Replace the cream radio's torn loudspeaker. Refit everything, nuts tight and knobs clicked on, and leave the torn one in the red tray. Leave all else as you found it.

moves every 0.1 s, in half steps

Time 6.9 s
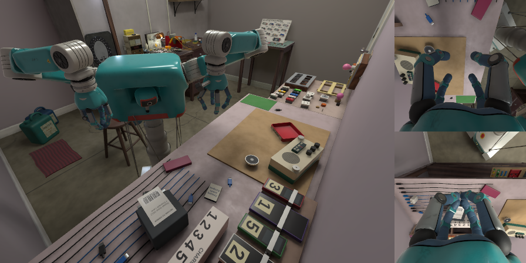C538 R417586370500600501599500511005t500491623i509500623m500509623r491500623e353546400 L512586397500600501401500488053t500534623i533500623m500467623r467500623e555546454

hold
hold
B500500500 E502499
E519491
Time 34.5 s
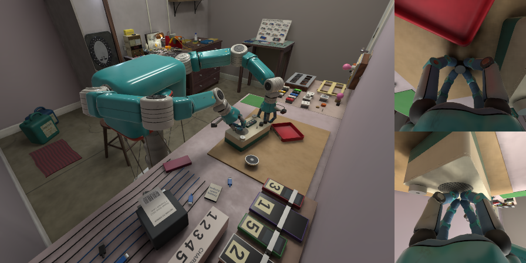C538 R548629424565576510542454578008t500488624i509500623m500509623r491500623e466572366 L589647461500600500481500402019t500518622i518500622m500485621r485500621e554574521

R522498490t500503499 Lt500503500i503500500
R522496490t500502499
R522496490
R522498490 L498496500t500502501i502500501
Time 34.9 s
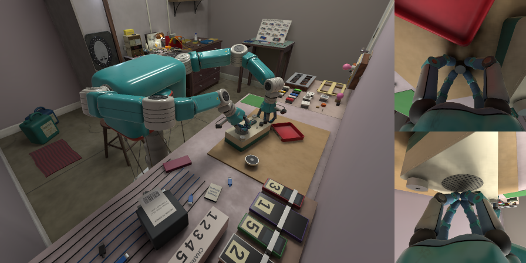C538 R553629421565576510542454578005t500491624i509500623m500509623r491500623e467573367 L589647461500600500481500402022t500520621i520500621m500484620r484500621e554574521

R522498490 L498494500
R522496490 L500484500
R521496493 L500468502t500499500m500498500r497500500
R517500494 L498450499t500500501i501500501m500496502r495500502
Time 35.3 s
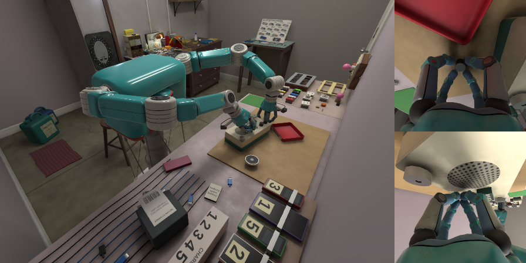C538 R558629419564576510542454578005t500491623i509500623m500509623r491500623e468575369 L589644460500600500481500402024t500521622i521500622m500483620r483500621e553573521

R511506495 L492434492t500501501m500495502r495500502
R505508497 L484426477500498500500t500502501i502500501m500495502r496500502
R500508500e500502502 L475424459500496500500r497500501
R498504500e500498502 L465436441500494500500
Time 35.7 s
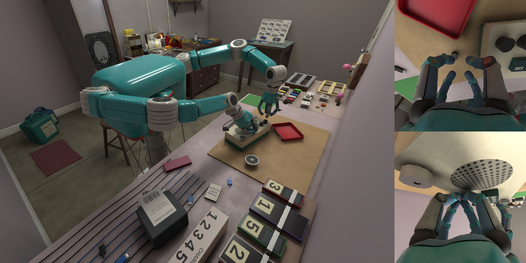C538 R560631418565576510542454578004t500492623i509500623m500509623r491500623e469576370 L586629455500600500483500402030t500522623i523500623m500478623r478500623e552567519

L458454428500494500500t500501500
L454470423500492500500
L456480422500492500500
R499502502 L464488437500494500500
